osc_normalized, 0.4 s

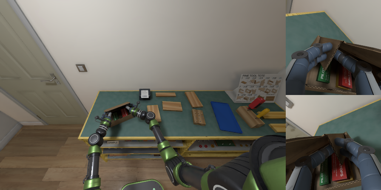R 693 24 139, 85 41 -34, 19 -84 -51, 0, tips 0 -3 143, 12 10 146, -12 19 146. L 633 204 139, 93 9 -35, 28 -80 53, 1, tips 0 3 143, 12 -10 146, -12 -20 146. Base. Camera 112 -12 840, 70 -10 -71, -15 -99 0

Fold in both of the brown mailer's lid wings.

[-0.048, -0.023, -0.138, 0.047, -0.283, 0.006, 1.00, 0.000, 0.000, 0.000, 0.000, 0.000, 0.000, 0.000, 0.000, 0.000, -0.056, -0.012, -0.131, 0.128, -0.253, -0.019, 1.00, 0.000, 0.000, 0.000, 0.000, 0.000, 0.000, 0.000, 0.000, 0.000, 0.000, 0.000, 0.000]
